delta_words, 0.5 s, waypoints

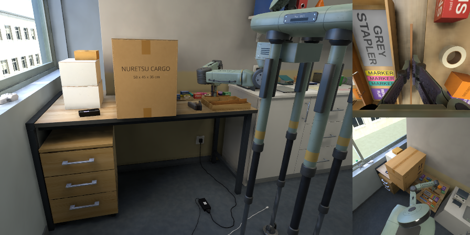R 311 408 1702, 0 100 0, -25 0 97, 3. Base. Camera 1194, 1 33 94, 100 -2 0

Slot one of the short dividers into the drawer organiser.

R right 12 up 53 near 29 ccw 18 close 3 B500500500
